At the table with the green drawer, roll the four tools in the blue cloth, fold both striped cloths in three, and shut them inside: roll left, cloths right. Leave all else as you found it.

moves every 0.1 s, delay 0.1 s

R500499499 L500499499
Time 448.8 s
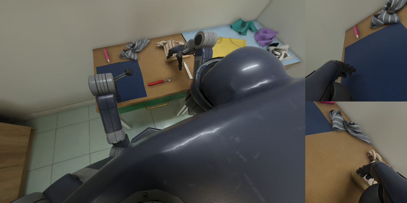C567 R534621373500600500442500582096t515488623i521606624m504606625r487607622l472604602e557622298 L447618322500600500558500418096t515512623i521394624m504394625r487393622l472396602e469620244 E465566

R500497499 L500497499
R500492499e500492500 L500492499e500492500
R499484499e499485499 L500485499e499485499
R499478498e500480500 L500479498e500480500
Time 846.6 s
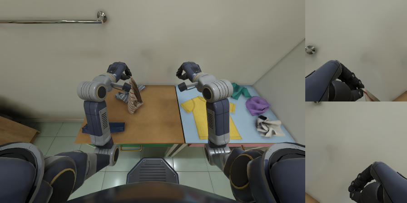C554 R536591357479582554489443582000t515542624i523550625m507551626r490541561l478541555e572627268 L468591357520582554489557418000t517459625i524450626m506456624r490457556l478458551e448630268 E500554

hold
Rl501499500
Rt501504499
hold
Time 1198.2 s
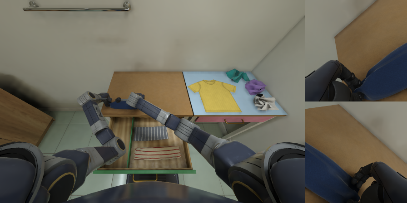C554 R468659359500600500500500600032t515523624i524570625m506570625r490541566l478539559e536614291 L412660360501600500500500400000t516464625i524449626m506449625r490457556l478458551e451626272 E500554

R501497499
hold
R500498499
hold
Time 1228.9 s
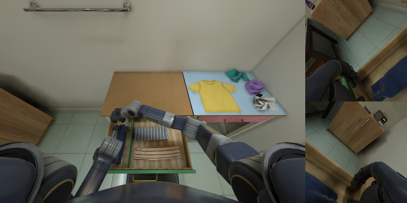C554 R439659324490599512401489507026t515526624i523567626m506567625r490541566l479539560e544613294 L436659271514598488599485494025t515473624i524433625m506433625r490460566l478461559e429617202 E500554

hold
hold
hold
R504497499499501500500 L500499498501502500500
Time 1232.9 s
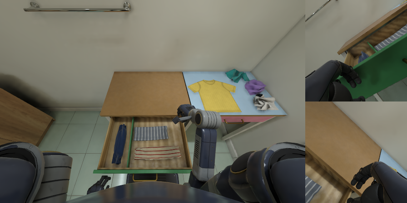C555 R543638318500600501489499599026t515526624i523567626m506567625r490541566l479539560e542632231 L437684239506589546505546411025t515473624i524433625m506433625r490460566l478461559e389604231 E500554

R504500499
L501500500500500500500
hold
hold
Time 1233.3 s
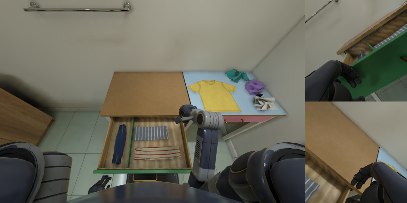C555 R545638318500600501491499600026t515526624i523567626m506567625r490541566l479539560e541632231 L437686239507588547504547412025t515473624i524433625m506433625r490460566l478461559e390606231 E500554

L500500499
hold
L500500500
L501500502
L501499505
L500499508
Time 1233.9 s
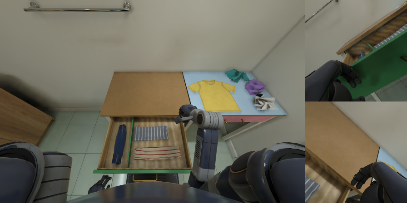C555 R544638318500600501491499600026t515526624i523567626m506567625r490541566l479539560e541632231 L437686239507588547504547412025t515473624i524433625m506433625r490460566l478461559e390606231 E500554

L500500510
L501500510m500499500
L501501513501500500500m500496501
L501501515502500500500
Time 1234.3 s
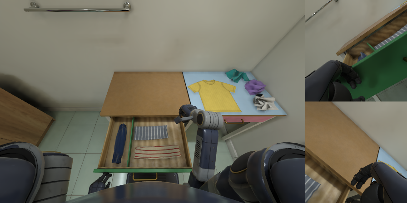C555 R544638318500600501491499600026t515526624i523567626m506567625r490541566l479539560e541632231 L437686243507588547504547412024t515473624i524433625m506436625r490460566l478461559e389605233 E500554

L501501515m500495501
L501501515502500500500
L500501515m501494501
L500501516502499500500m501493502
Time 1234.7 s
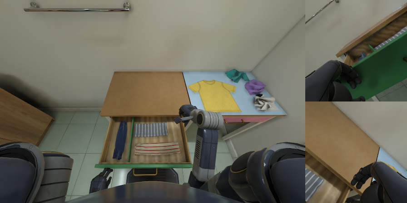C555 R544638318500600501491499600026t515526624i523567626m506567625r490541566l479539560e541632231 L437686249507587550504549413024t515473624i524433625m506436624r490460566l478461559e389605236 E500554

L501501517502499500500
L501501517502500500500m500493502
L501501518502500500500
L501501519503500500500m500494502
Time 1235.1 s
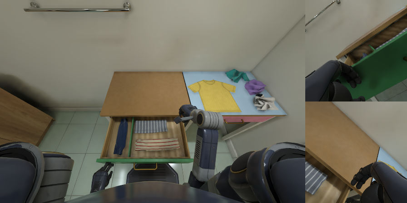C555 R544638318500600501491499600026t515526624i523567626m506567625r490541566l479539560e541632231 L437686256507585552504552415025t515473624i524433625m506434625r490460566l478461559e388605238 E500554

L501501520503500500500
L501501520502500500500
L501501519502500500500e500501509
L500500519503500500500e501502509
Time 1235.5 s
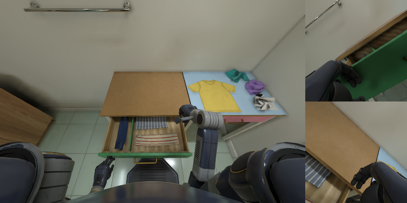C555 R544638318500600501491499600026t515526624i523567626m506567625r490541566l479539560e541632231 L437687264506583555504555416026t515473624i524433625m506432626r490460566l478461559e388605240 E500554

L500501519
L500501519502499500500
L500501519503499500500m500496500
L500501519503500500500
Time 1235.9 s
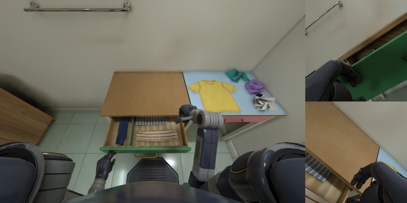C555 R544638318500600501491499600026t515526624i523567626m506567625r490541566l479539560e541632231 L437687273506581558505558419026t515473624i524433625m506432626r490460566l478461559e388605243 E500554

L500501518502500500500m500497500
L500501515e499499499
L500500511501500500500e499499493
L500500507e499499492
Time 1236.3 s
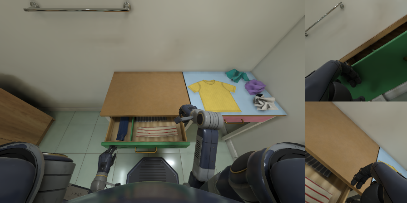C555 R544638318500600501491500600026t515526624i523567626m506567625r490541566l479539560e541632231 L437688280506579561505561421026t515474624i524433625m506432625r490460566l478461559e388605244 E500554

Re498500502
hold
Lm500497501
hold
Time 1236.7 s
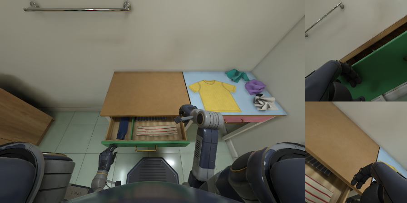C555 R544637318500600500491500600026t515526624i523567626m506567625r490541566l479539560e540632231 L437687282506579561505561421026t515474624i524433625m506432625r490460566l478461559e388605242 E500554

hold
L500500502
L500500505501500500500
L500501510
L500501514502500500500
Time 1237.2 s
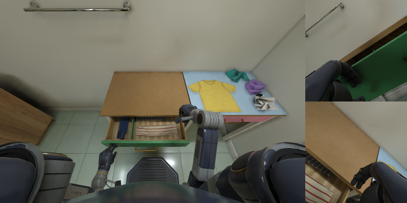C555 R544637318500600501491499600026t515526624i523567626m506567625r490541566l479539560e540632231 L437687283506578562505562422026t515474624i524433625m506433625r490460566l478461559e388605243 E500554

L500501517m500497502
L500501519502500500500
L501501520502499500500e502501498
L501501520e502501493
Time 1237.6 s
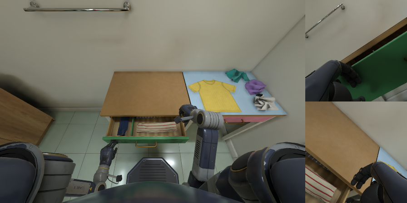C555 R544637318500600501491499600026t515526624i523567626m506567625r490541566l479539560e540632231 L437688289506576564505564423026t515474624i524433625m506432626r490460566l478461559e388606244 E500554

L500501520501500501500e501501497
L500501520502500501500m500497500
L500501521502500500500m500497500
L500501521e502503499
